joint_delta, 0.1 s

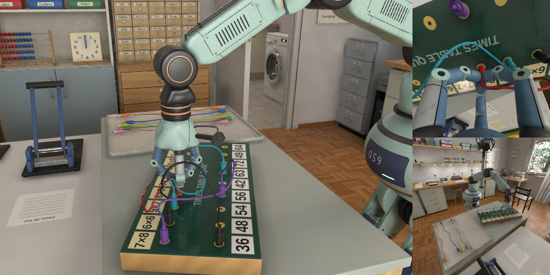R joints -4 57 59 -1 58 -21, 648 41 68, 1 -1 -100, 90 43 0, 3, tips 0 -9 131, 9 5 131, -8 4 131. Torso joints 302. Base. Camera 759 701 436, -24 -90 -37, -97 26 0

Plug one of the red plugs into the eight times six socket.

R500509498499495501497t500510494i486492489m514493489
